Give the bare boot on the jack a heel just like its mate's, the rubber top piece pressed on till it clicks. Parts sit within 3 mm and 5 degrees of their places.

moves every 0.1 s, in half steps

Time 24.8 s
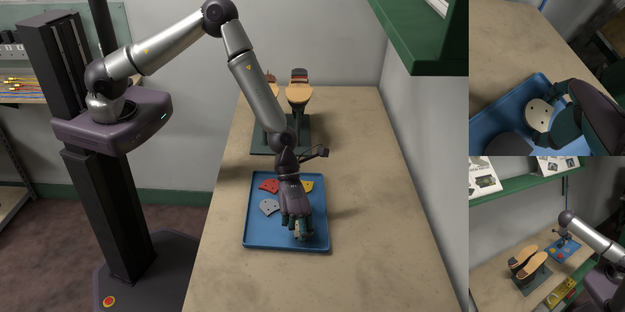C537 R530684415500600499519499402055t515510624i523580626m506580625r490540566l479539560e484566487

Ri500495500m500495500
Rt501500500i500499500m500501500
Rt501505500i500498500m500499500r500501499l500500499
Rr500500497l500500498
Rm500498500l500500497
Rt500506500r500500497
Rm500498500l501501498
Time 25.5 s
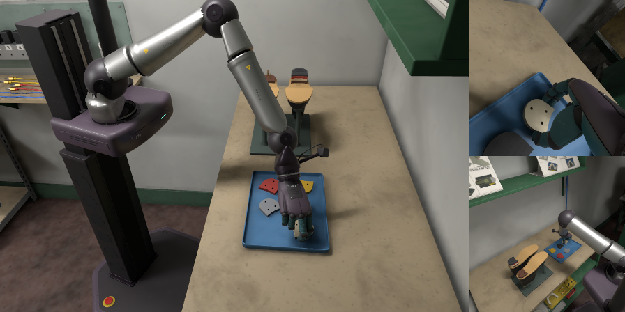C537 R530684415500600499519499402053t515510624i523579626m506579625r490540562l479539557e484567487

hold
Rr500501498l500501498
R499496499
R497476500
R496448504
R495408523500496500500
R495378547500488500500e439398520
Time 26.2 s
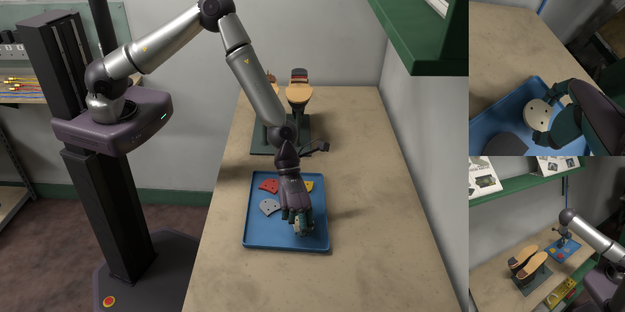C537 R530678416500600499519499402053t515511624i523579626m506579626r490541561l478540555e481561488

R494364575500478500500
R490364597500466500500
R489366609501460501500
R490368615501456501500
R490374621501454501500
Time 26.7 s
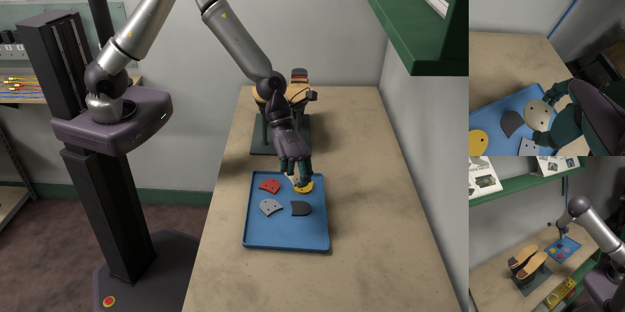C537 R529650434500600499539499408053t515511624i523579626m506579626r490541561l478540555e462538495

R489380628500452500500
R488392638500452500500
R487404645500454500500
R487422653501454501500
R486436661501454501500
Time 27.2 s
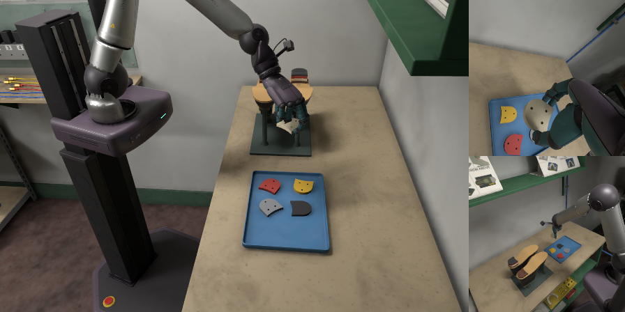C537 R527629462501600499567499426053t515511624i523579626m506579626r490541561l478540555e438523497

R486454666501454501500
R487468672500452500500
R485484673500452500500
R487492675500454500500
R487496675501454501500
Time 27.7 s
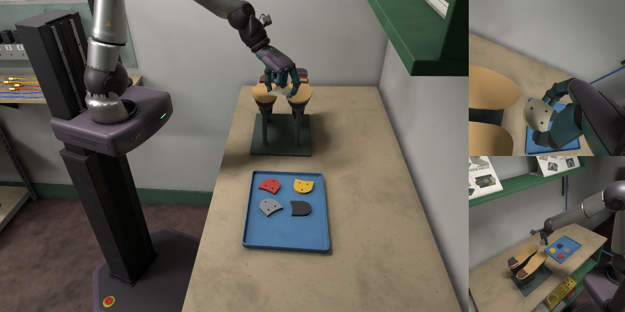C537 R525623493500600499586499449053t515511624i523579626m506579626r490541561l478540555e428520499

R487498675503454500500
R485500673503454500500
R485498673501456499500
R485498671500462500500
R485498662500470500500
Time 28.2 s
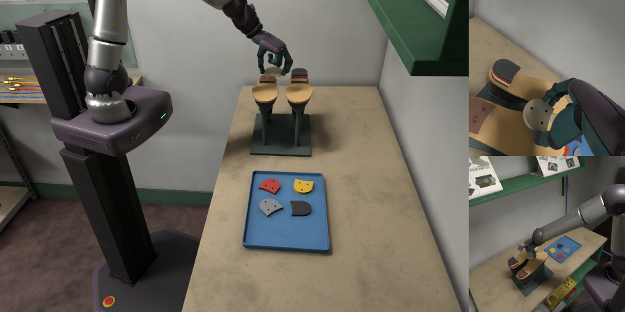C537 R523623532501600499598499481053t515511624i523579626m506579626r490541561l478540555e428521505

R488500635500480500500
R491500602
R494500560
R494498530
hold
